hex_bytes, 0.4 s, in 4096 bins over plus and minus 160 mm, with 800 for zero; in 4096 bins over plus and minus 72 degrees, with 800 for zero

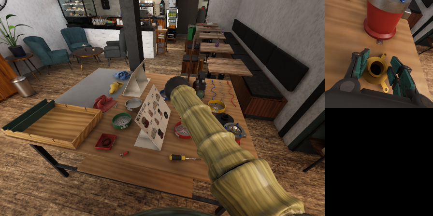R 435 770 421, 26 71 65, 93 0 -37, 58. Base. Head -16 40. Camera 817, 0 64 77, 100 0 0

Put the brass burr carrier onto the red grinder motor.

8027F67F88017FC7FDB56800800800800800
